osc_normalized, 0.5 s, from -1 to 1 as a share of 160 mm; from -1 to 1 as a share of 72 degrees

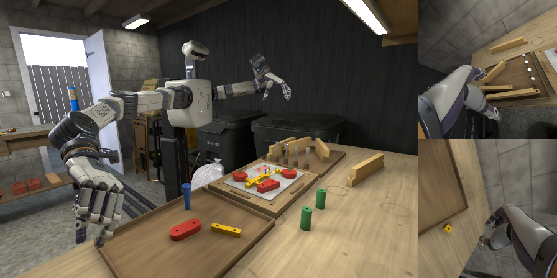R 378 -928 144, 16 -56 -82, 99 11 12, 17, tips 15 24 124, 15 69 125, 6 43 74, -10 40 66, -21 39 60. L 528 46 314, 0 0 -100, -100 0 0, 96, tips 15 12 123, 21 -106 124, 4 -106 125, -13 -107 122, -28 -104 102. Base. Camera 695 -1107 384, -43 87 -24, 90 44 -4

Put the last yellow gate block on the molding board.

[0.000, 0.001, -0.201, 0.000, 0.000, 0.000, 0.64, 0.000, 0.000, 0.000, 0.000, 0.000, 0.000, 0.000, 0.000, 0.000, 0.000, 0.000, 0.000, 0.000, 0.000, 0.000, 0.000, 0.000, 0.003, 0.000, 0.000, 0.000, -1.00, 0.000, 0.000, 0.000, 0.000, 0.000, 0.000, 0.000, 0.000, 0.000, 0.000, 0.000, 0.000, 0.000, 0.000, 0.000, 0.000, 0.000, 0.000]
